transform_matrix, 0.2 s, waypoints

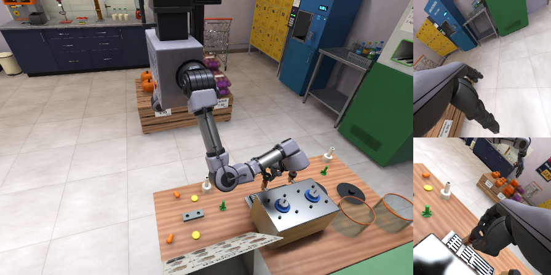R 358 -352 241, 0 0 -100, -17 99 0, 31, tips 16 23 124, 22 69 125, 5 69 125, -12 43 56, -28 41 50. L 340 340 292, 0 0 -100, -87 -50 0, 96, tips 15 12 123, 26 -105 124, 5 -106 125, -16 -106 122, -40 -102 103. Base. Camera -174 -871 1038, 28 72 -64, 94 -34 3
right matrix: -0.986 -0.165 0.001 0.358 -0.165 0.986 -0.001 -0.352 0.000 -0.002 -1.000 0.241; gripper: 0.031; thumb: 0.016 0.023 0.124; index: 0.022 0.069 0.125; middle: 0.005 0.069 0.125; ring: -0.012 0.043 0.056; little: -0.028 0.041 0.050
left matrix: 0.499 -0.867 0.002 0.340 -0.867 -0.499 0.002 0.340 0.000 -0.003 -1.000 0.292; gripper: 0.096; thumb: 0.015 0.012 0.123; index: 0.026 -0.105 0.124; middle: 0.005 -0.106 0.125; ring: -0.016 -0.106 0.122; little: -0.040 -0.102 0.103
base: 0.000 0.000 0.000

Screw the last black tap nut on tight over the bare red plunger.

right matrix: -0.986 -0.166 0.001 0.358 -0.166 0.986 -0.001 -0.352 -0.001 -0.001 -1.000 0.236; gripper: 0.016; thumb: 0.020 0.053 0.114; index: 0.021 0.054 0.121; middle: 0.005 0.055 0.120
